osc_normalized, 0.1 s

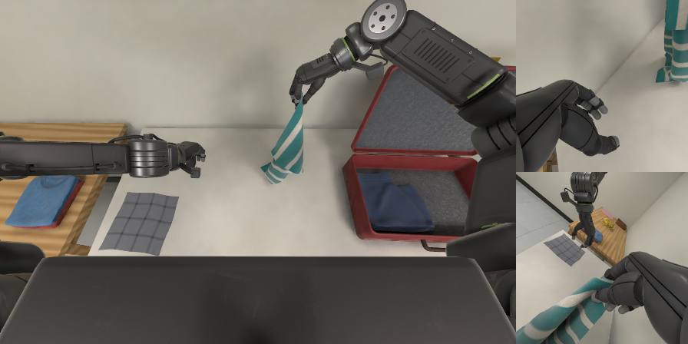R 502 -108 1259, -6 13 -99, 2 99 13, 0, tips 14 39 105, 20 46 107, 2 44 106, -11 38 102, -23 40 92. L 408 179 1113, 0 0 -100, -99 17 0, 34, tips 12 -16 105, 18 -63 105, 3 -63 105, -11 -63 102, -23 -64 92. Base. Head 0 60. Camera 121 0 1574, 50 0 -87, 0 -100 0

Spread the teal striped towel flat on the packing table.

[-0.030, 0.002, 0.004, 0.009, -0.005, 0.092, 1.00, 0.000, 0.000, 0.000, 0.000, 0.000, 0.000, 0.000, 0.000, 0.000, 0.000, 0.000, 0.000, 0.000, 0.000, 0.000, 0.000, 0.000, 0.000, 0.000, 0.000, 0.000, 0.16, 0.000, 0.000, 0.000, 0.000, 0.000, 0.000, 0.000, 0.000, 0.000, 0.000, 0.000, 0.000, 0.000, 0.000, 0.000, 0.000, 0.000, 0.000, 0.000, 0.000]
